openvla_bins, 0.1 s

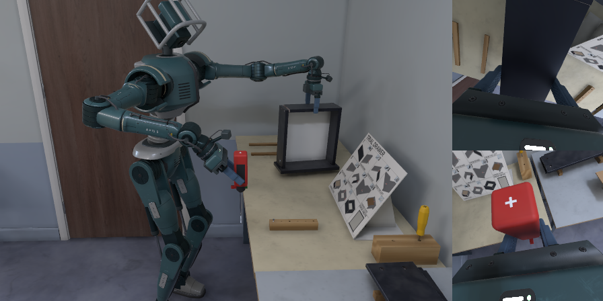R 42 84 1261, 73 64 24, -2 38 -93, 42. L 403 -201 1892, -1 93 36, 18 36 -92, 95. Base. Camera 829, -1 -93 -36

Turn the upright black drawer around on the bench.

128 128 128 128 128 128 74 134 134 117 128 128 128 196 128 128 128
